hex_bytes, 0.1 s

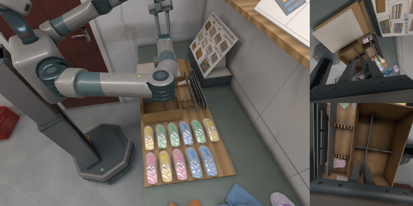R 16 660 752, 0 100 0, -99 0 -11, 13. L 20 441 912, 10 92 -38, 94 -21 -26, 48. Base. Camera 1631, -6 76 64, 100 8 0

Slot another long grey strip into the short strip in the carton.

8136CC7FB7FE7FD80DE61803803803800800800A02800800800
